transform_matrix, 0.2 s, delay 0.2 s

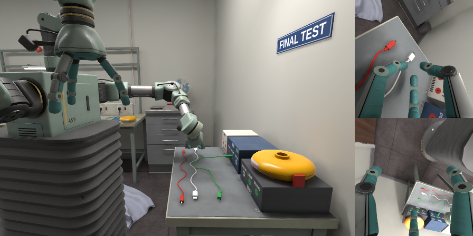R 334 -259 351, 0 0 -100, 0 100 0, 142, tips 0 -82 147, 71 41 147, -71 41 147. L 515 346 61, -1 81 -58, -1 58 81, 30, tips 0 23 146, 20 -11 146, -20 -11 147. Base. Camera 602 -616 386, -19 97 -18, 98 19 -1
right matrix: -1.000 0.000 -0.003 0.334 0.000 1.000 0.000 -0.259 0.003 0.000 -1.000 0.351; gripper: 0.142; thumb: 0.000 -0.082 0.147; index: 0.071 0.041 0.147; middle: -0.071 0.041 0.147
left matrix: -1.000 -0.006 -0.009 0.515 -0.011 0.584 0.812 0.346 0.000 0.812 -0.584 0.061; gripper: 0.030; thumb: 0.000 0.023 0.146; index: 0.020 -0.011 0.146; middle: -0.020 -0.011 0.147
base: 0.000 0.000 0.000

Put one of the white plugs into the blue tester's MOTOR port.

right matrix: -1.000 0.000 -0.002 0.334 0.000 1.000 0.000 -0.259 0.002 0.000 -1.000 0.351
left matrix: -0.997 -0.045 -0.064 0.513 -0.078 0.584 0.808 0.355 0.001 0.811 -0.586 0.052
